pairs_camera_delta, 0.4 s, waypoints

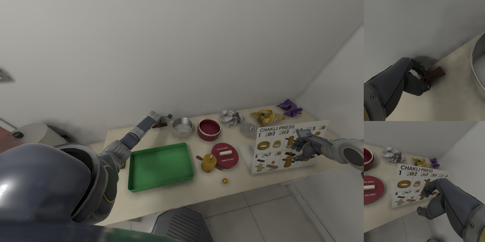R 457 128 482, 0 66 75, 53 -63 56, 36, tips 15 21 124, 24 72 125, 6 72 125, -10 40 66, -21 39 59. L -178 30 963, 0 66 75, 21 74 -64, 20, tips 15 -30 125, 23 -65 126, 7 -64 126, -10 -40 65, -21 -39 59. Base. Head 20 49. Camera 761, 0 -66 -75

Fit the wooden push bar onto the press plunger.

R: position x=+0 y=+0 z=+0 thumb thumb_x=+0 thumb_y=+0 thumb_z=+0 index index_x=+0 index_y=+0 index_z=+0 middle middle_x=+0 middle_y=+0 middle_z=+0 ring ring_x=+0 ring_y=+0 ring_z=+0 little little_x=+0 little_y=+0 little_z=+0 | L: position x=+1 y=-26 z=-32 rotation rx=-0.1 ry=+0.6 rz=+0.8 grip=-16 thumb thumb_x=+2 thumb_y=-18 thumb_z=-6 index index_x=-1 index_y=+9 index_z=-3 middle middle_x=-1 middle_y=+11 middle_z=-4 ring ring_x=+0 ring_y=+0 ring_z=-4 little little_x=+1 little_y=+0 little_z=-4 | base forward=+0 left=+0 turn_left=+0.0
